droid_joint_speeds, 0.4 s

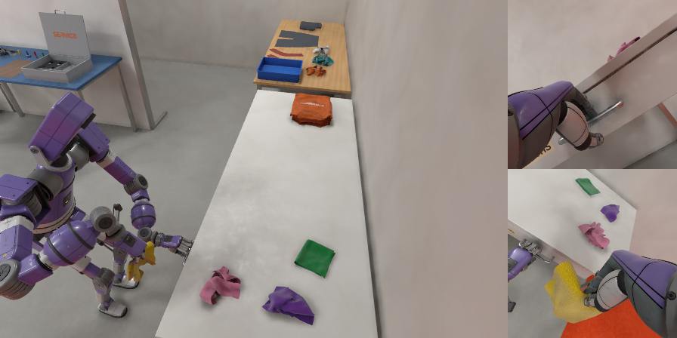R joints 114 59 -71 115 -106 92 -125, 494 -222 977, -26 1 -97, 96 -5 -26, 0, tips 14 36 125, 21 49 125, 8 52 126, -13 47 122. L joints 59 12 -71 76 -57 -60 100, 592 -21 715, 71 0 -71, -71 0 -71, 30, tips 15 -24 124, 21 -69 125, 4 -69 126, -12 -70 122. Torso joints 372. Base. Camera 1027 -752 1956, -13 74 -66, 98 19 2

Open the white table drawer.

[0.00, 0.00, 0.00, 0.00, 0.00, 0.00, 0.00, 1.00, 0.000, 0.000, 0.000, 0.000, 0.000, 0.000, 0.000, 0.000, 0.000, 0.000, 0.000, 0.000, 0.01, 0.00, 0.01, 0.00, 0.01, 0.00, -0.01, 0.87, 0.000, -0.014, 0.000, 0.000, 0.018, 0.000, 0.000, 0.020, 0.000, 0.000, 0.016, 0.000, 0.000, 0.000, 0.000, 0.000]
